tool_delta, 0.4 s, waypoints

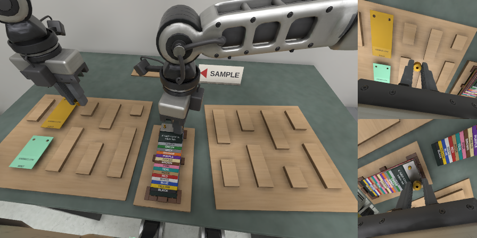R 2 307 226, 0 100 0, 27 0 96, 23. L -252 271 276, 0 100 0, 99 0 -12, 17. Base. Head 6 52. Camera 375, 0 78 62, 100 0 0

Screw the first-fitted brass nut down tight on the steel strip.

R500499499500500500488 L500500500500500500496 B500500500
